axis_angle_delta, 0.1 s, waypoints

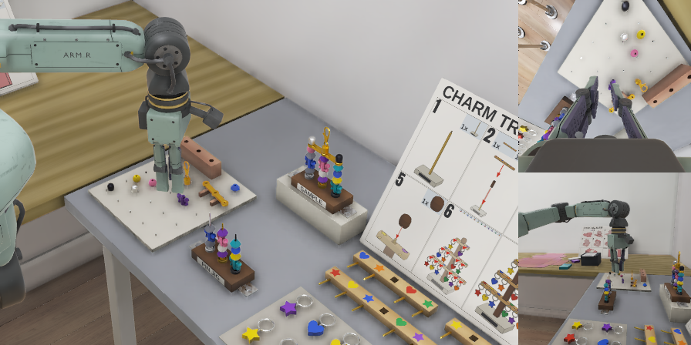R 677 67 79, -1 -1 -100, 90 43 -1, 21. Base. Camera -168 -657 935, 67 43 -61, 56 -83 2

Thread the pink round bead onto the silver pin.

position: 1.8 4.2 -1.8; rotation: 0.04 -0.04 1.00 12.0
base: 0.0 0.0 0.0
